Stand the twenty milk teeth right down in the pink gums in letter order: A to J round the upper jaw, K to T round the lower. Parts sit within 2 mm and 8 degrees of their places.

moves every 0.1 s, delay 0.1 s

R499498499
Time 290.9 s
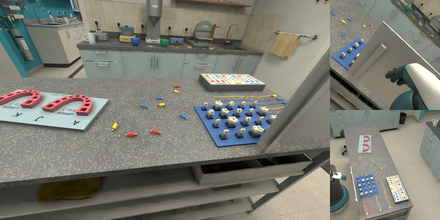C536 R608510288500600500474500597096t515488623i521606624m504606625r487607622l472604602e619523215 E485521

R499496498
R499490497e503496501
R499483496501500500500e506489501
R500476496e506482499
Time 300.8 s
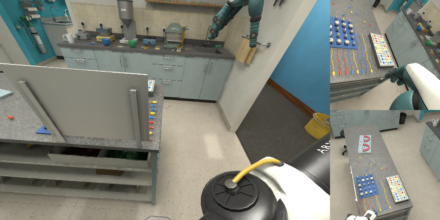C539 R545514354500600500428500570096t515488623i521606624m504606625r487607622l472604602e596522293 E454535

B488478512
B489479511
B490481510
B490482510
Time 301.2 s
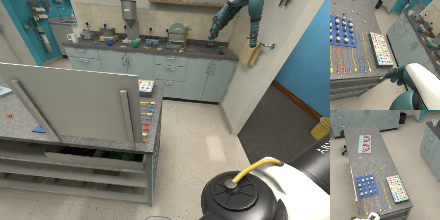C539 R545514354500600500428500570096t515488623i521606624m504606625r487607622l472604602e597522293 E454535

B491483509
B492485508
B493487507
B494489506
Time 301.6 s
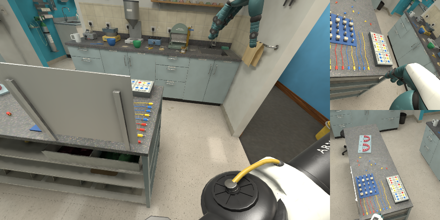C539 R545514354500600500428500570096t515488623i521606624m504606625r487607622l472604602e597522293 E454535

B494490505
B495491505
B496493504
B497495503
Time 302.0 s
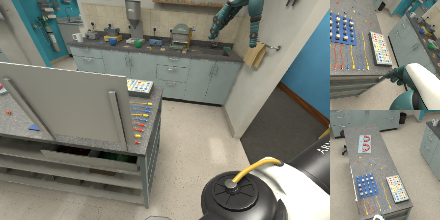C539 R545514354500600500428500570096t515488623i521606624m504606625r487607622l472604602e598522294 E454535

B498496502
hold
hold
B499499501
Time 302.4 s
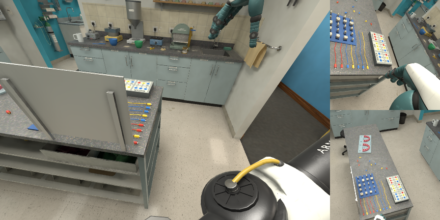C539 R545514354499600500428500570096t515488623i521606624m504606625r487607622l472604602e598522294 E454535

B499497503
B498494505
B497492506
B496491508
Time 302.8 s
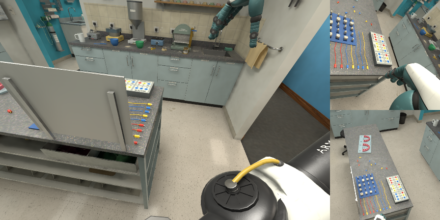C539 R546514354500600500428500570096t515488623i521606624m504606625r487607622l472604602e598522294 E454535

B496489509
B495487511
B494485512
B494484513
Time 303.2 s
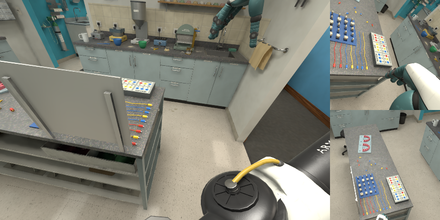C539 R546514354500600500428500570096t515488623i521606624m504606625r487607622l472604602e598522293 E454535

B494482515
B493480517
B492478518
B491476520
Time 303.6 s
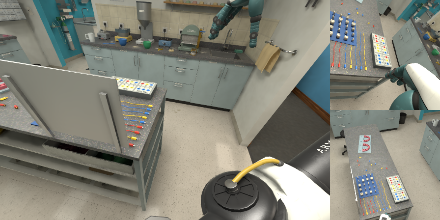C539 R546514354500600500428500570096t515488623i521606624m504606625r487607622l472604602e597522293 E454535

B490475521
B490474522
B490472523
B489470525
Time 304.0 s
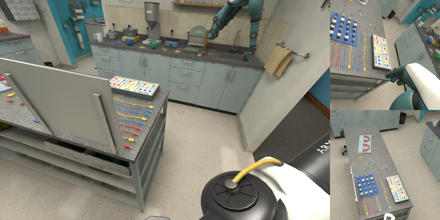C539 R546514354500600500428500570096t515488623i521606624m504606625r487607622l472604602e597522293 E454535

B489468526
B488467527
B488466528
B488466528
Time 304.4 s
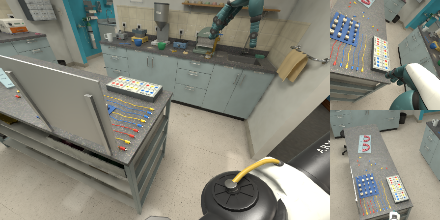C539 R546514354500600500428500570096t515488623i521606624m504606625r487607622l472604602e597522292 E454535

B487464529
B486463531
B487462532
B486461532
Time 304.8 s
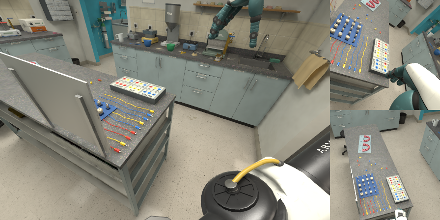C539 R546514354500600500428500570096t515488623i521606624m504606625r487607622l472604602e597522292 E454535

B486461532
B486459534
B486459534
B485458534
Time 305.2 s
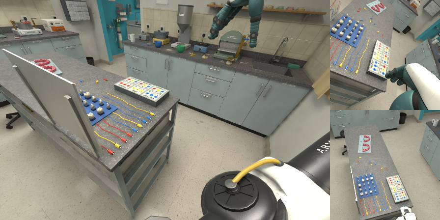C539 R546514354500600500428500570096t515488623i521606624m504606625r487607622l472604602e597522292 E454535

B485458535
B485457535
B485457535
B484457536
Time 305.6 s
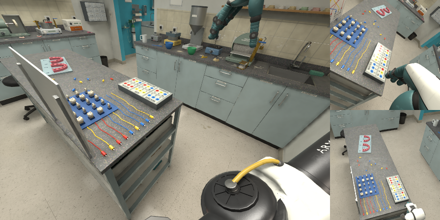C539 R545514354500600500428500570096t515488623i521606624m504606625r487607622l472604602e596522292 E454535

B484457536
B485456536
B485456536
B485457536
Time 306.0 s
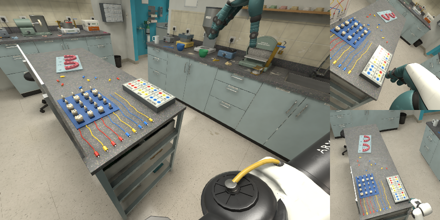C539 R545514354500600500428500570096t515488623i521606624m504606625r487607622l472604602e596522292 E454535

B485457536
B484457535
B484457535
B485458535
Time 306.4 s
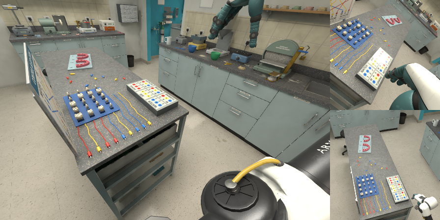C539 R545514354500600500428500570096t515488623i521606624m504606625r487607622l472604602e597522292 E454535

B486459534
B486459533
B486459533
B486461533
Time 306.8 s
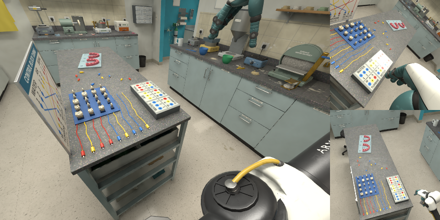C539 R545514354500600500428500570096t515488623i521606624m504606625r487607622l472604602e597522292 E454535

B486461532
B486462531
B487463531
B487465530
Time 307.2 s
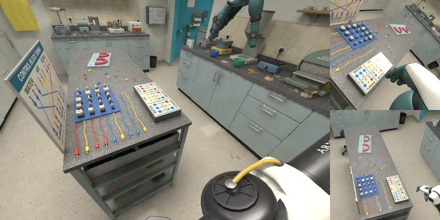C539 R545514354500600500428500570096t515488623i521606624m504606625r487607622l472604602e597522292 E454535

B487466528
B488467527
B489468526
B489469525
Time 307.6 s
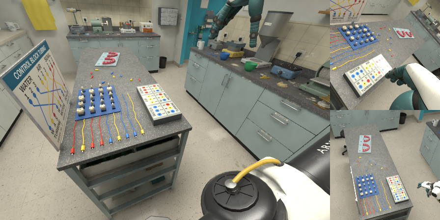C539 R545514354500600500428500570096t515488623i521606624m504606625r487607622l472604602e597522292 E454535

B489470525
B490473523
B491474521
B491475520
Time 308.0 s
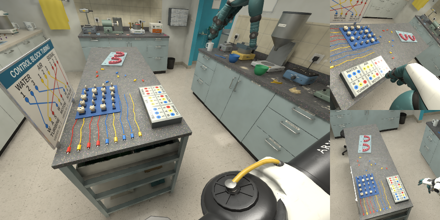C539 R545514354499600500428500570096t515488623i521606624m504606625r487607622l472604602e598522294 E454535

B491477519
B492479518
B493480517
B494482515
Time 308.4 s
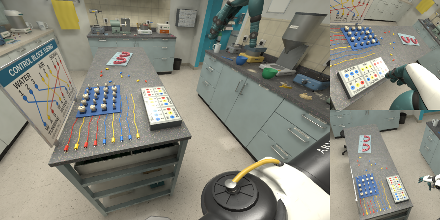C539 R545514354500600500428500570096t515488623i521606624m504606625r487607622l472604602e597522293 E454535

B494484513
B494486512
B495488510
B496490508
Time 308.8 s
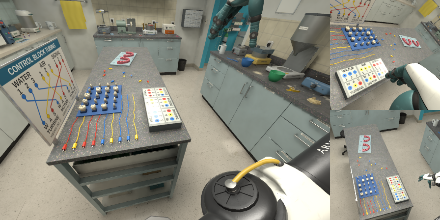C539 R545514354500600500428500570096t515488623i521606624m504606625r487607622l472604602e597522293 E454535

B497492507
B498493506
B498495504
B499497502
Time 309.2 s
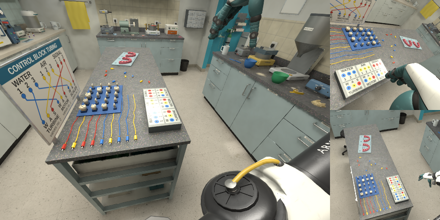C539 R545514354500600500428500570096t515488623i521606624m504606625r487607622l472604602e598522293 E454535

hold
hold
hold
B500499501
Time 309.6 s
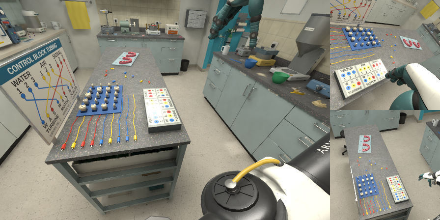C539 R545514354500600500428500570096t515488623i521606624m504606625r487607622l472604602e598522294 E454535

B498497502
B497495504
B495492506
B494489508
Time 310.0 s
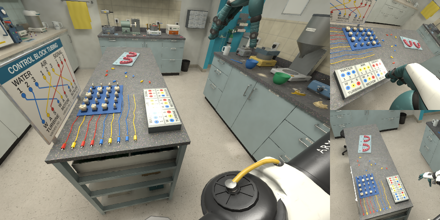C539 R546514354500600500428500570096t515488623i521606624m504606625r487607622l472604602e598522294 E454535

B492486510
B491484513
B490482515
B489480516
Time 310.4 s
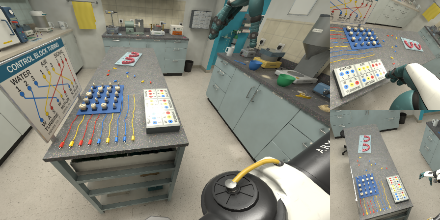C539 R546514354500600500428500570096t515488623i521606624m504606625r487607622l472604602e597522293 E454535

B487477517
B486475519
B484472521
B484471522
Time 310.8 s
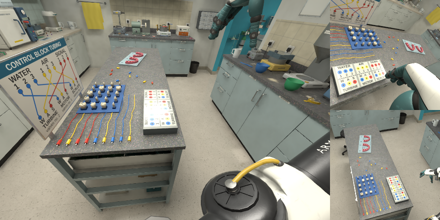C539 R546514354500600500428500570096t515488623i521606624m504606625r487607622l472604602e597522293 E454535

B483469524
B482467525
B481466527
B481465527
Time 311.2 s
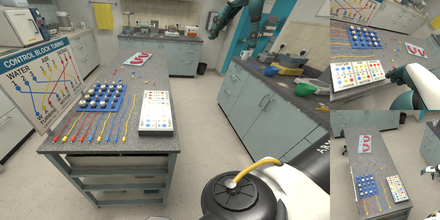C539 R546514354500600500428500570096t515488623i521606624m504606625r487607622l472604602e597522293 E454535

B480464528
B479463529
B479462529
B479461529
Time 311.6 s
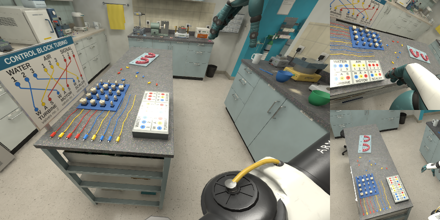C539 R546514354500600500428500570096t515488623i521606624m504606625r487607622l472604602e596522292 E454535

B479461530
B479461530
B479461530
B479461530
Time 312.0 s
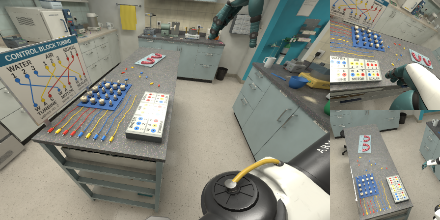C539 R545514354500600500428500570096t515488623i521606624m504606625r487607622l472604602e596522292 E454535

B479462529
B479462529
B480463529
B480463528
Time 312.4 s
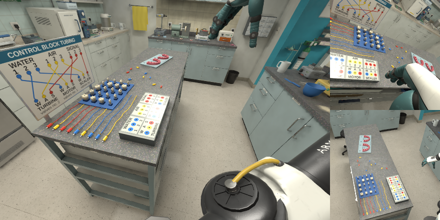C539 R545514354500600500428500570096t515488623i521606624m504606625r487607622l472604602e598522294 E454535

B481465526
B482467525
B483469525
B483470524
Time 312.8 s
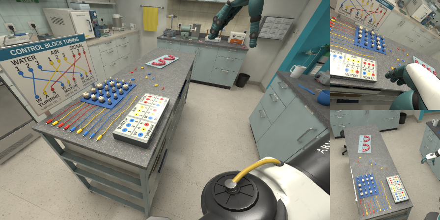C539 R545514354499600500428500570096t515488623i521606624m504606625r487607622l472604602e596522292 E454535

B484472522
B485474520
B487476518
B488478517
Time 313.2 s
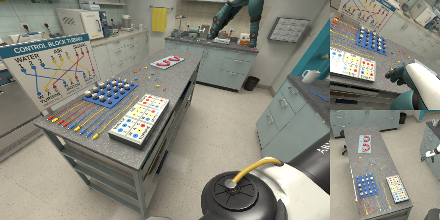C539 R545514354499600500428500570096t515488623i521606624m504606625r487607622l472604602e597522294 E454535

B489480515
B490483513
B492485511
B493488510
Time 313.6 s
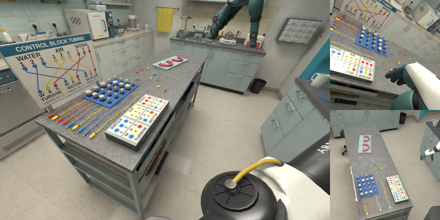C539 R545514354500600500428500570096t515488623i521606624m504606625r487607622l472604602e597522294 E454535

B495491508
B496493505
B497496503
hold
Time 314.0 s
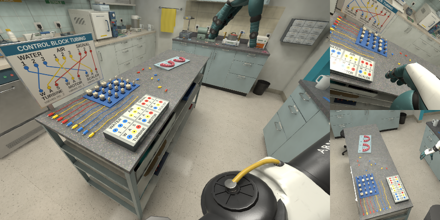C539 R545514354500600500428500570096t515488623i521606624m504606625r487607622l472604602e597521293 E454535

B500498502
B499496504
B498493507
B497490511
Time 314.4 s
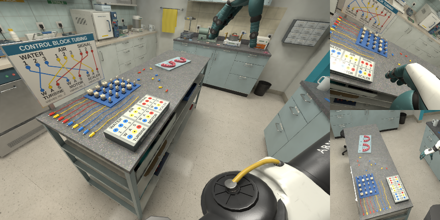C539 R546514354500600500428500570096t515488623i521606624m504606625r487607622l472604602e598522294 E454535

B495487514
B494485516
B494482519
B493480522
